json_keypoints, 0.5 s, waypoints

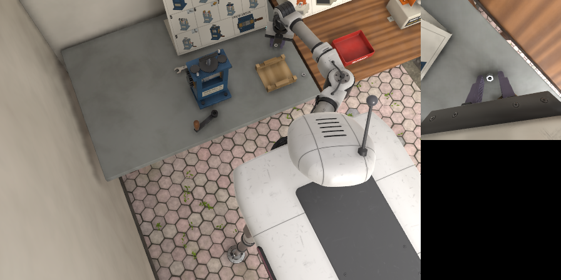R 798 -283 18, 0 0 -100, -58 -81 0, 32. Base. Camera -6 351 1587, 31 -12 -94, -39 -92 -1
{"arm": {"points": [797.6, -282.6, 137.7, 812.6, -261.8, 17.6, 782.4, -304.2, 17.7]}, "base": [0.0, 0.0, 0.000]}

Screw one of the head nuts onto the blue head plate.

{"arm": {"points": [798.9, -280.8, 133.5, 804.7, -273.1, 13.4, 792.8, -289.2, 13.5]}}
